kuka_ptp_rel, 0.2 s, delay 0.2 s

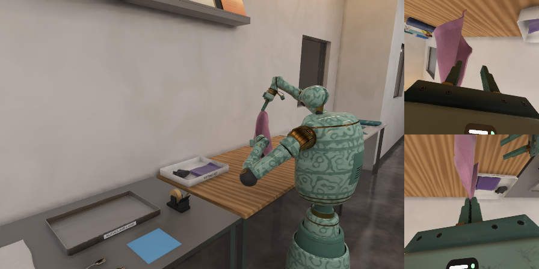R joints 126 35 -78 95 141 -119 85, 502 -130 480, 39 16 -91, -34 94 2, 3. L joints 45 39 -50 137 45 -62 48, 451 20 264, 62 -72 -31, 76 65 0, 44. Torso joints 322. Base. Camera -444 1450 706, 68 -70 -22, -71 -70 -1

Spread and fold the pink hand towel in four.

R: GRIP(0.2)
